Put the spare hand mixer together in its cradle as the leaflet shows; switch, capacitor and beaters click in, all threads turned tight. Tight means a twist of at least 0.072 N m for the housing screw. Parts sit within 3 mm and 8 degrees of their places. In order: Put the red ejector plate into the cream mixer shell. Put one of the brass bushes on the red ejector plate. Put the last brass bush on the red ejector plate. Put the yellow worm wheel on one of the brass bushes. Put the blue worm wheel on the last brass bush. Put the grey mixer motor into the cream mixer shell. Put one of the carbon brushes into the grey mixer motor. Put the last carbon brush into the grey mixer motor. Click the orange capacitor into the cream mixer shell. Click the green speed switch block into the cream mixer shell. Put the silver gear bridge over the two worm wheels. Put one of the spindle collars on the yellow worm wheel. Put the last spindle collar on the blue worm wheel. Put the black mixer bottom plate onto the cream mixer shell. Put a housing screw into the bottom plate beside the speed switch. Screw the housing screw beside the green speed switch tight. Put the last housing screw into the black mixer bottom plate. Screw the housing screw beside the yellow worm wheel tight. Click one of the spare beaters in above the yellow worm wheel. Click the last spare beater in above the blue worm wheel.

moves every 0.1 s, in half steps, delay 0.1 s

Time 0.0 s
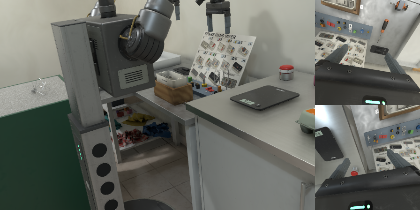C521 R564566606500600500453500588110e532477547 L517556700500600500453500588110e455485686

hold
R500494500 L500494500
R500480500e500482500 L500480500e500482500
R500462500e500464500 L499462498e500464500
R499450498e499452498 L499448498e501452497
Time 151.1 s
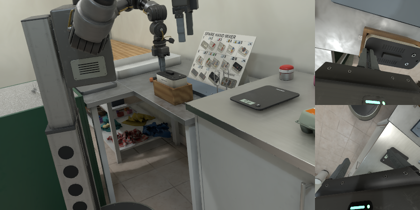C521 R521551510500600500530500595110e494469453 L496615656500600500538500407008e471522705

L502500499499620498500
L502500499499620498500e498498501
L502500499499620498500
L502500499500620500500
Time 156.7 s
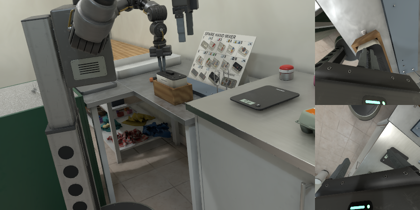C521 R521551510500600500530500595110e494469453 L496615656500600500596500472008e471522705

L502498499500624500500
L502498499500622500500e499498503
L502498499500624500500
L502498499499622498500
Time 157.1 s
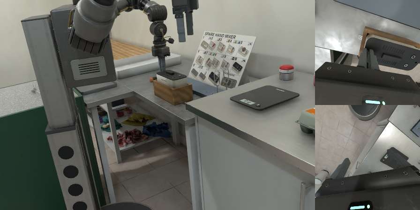C521 R521551510500600500530500595110e494469453 L496615656500600500540500409008e471522705

L502498499499622498500e499498498
L502498499499620498500
L502498499500622500500
L502498499500622500500e500500500
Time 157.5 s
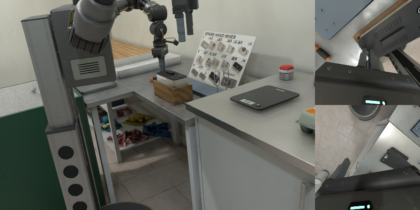C521 R521551510500600500530500595110e494469453 L496615656500600500457500410008e471522705

L502498499500624500500
L502498499499622498500
L502498499499622498500e499498498
L502498499499622498500
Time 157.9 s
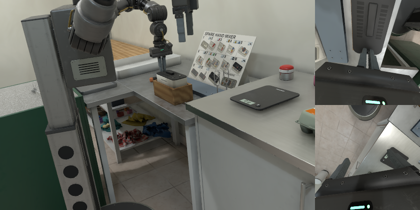C521 R521551510500600500530500595110e494469453 L496615656500600500403500474008e471523705

L502498499500624500500
L502498499500622500500e500500500
L502498499500614500500
L500498500499574498500
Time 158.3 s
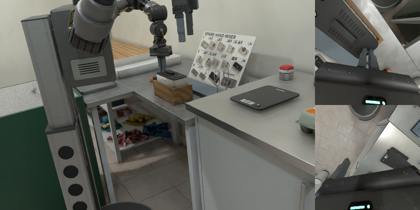C521 R521551510500600500530500595110e494469453 L496615656500600500418500557008e471522705

L500498500499530498500
L500498500500506500500
hold
hold
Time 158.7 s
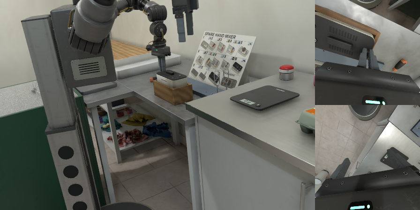C521 R521551510500600500530500595110e494469453 L496615656500600500441500581007e471523705

L500500500500500500510
L500500500500500500509
hold
hold
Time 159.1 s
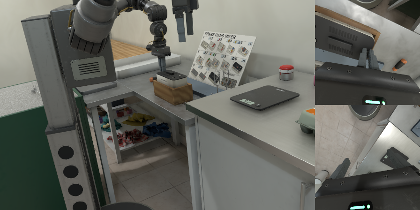C521 R521551510500600500530500595110e494469453 L496615656500600500441500581016e471523705

hold
hold
L499500498500474500500
L499498498500428500500e503494497
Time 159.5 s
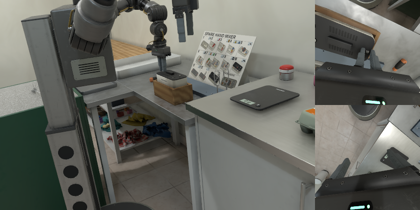C521 R521551510500600500530500595110e494469453 L496615656500600500440500580016e471523705

L500498500500394500500
L500500500500382500500
L500500500500378500500e501498497
L500500500500378500500
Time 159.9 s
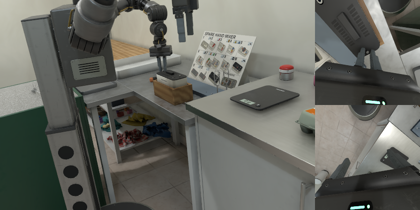C521 R521551510500600500530500595110e494469453 L496615656500600500402500519016e471522705

L500500500500376500500
L500500500500378500500e500498500
L500500500500378500500
L500498500500378500500
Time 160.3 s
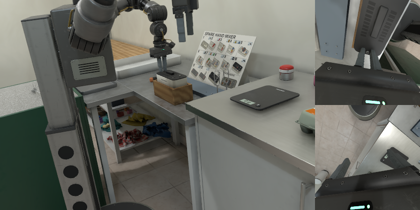C521 R521551510500600500530500595110e494469453 L496615656500600500422500437016e471522705

L500500500500378500500e500498500
L500500500500378500500
L500500500500378500500
L500500500500376500500e500498500
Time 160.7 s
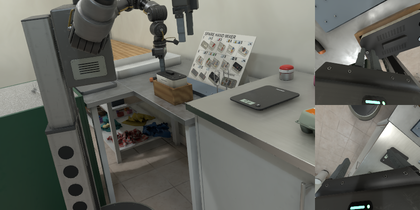C521 R521551510500600500530500595110e494469453 L497615656500600500497500400016e471522705

L500500500500376500500
L500498500500376500500
L497498499500378500500e500496500
L498500501500378500500
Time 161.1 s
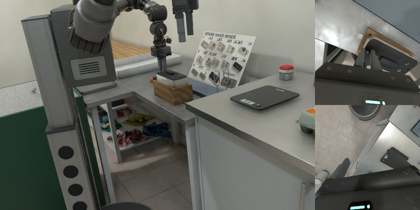C521 R521551510500600500530500595110e494469453 L497615656500600500574500433016e471522705

L500500500500376500500
L500500500498378501500e499498498
L500500500498378501500
L500500500500376500500
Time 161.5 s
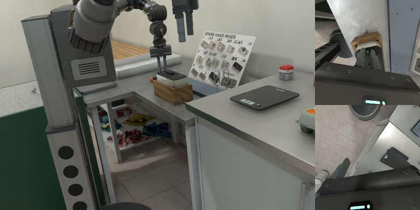C521 R521551510500600500530500595110e494469453 L496615656501600500599499513016e471522705

L500500500500378500500e502498499
L500500500500378500500
L500500500498378501500
L499500498498378501500e501498497
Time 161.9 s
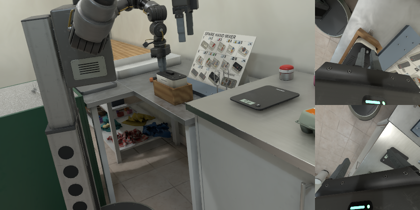C521 R521551510500600500530500595110e494469453 L497615656501600500554500584016e471521705

L500500500500404500484
L500498500500450500500
hold
hold
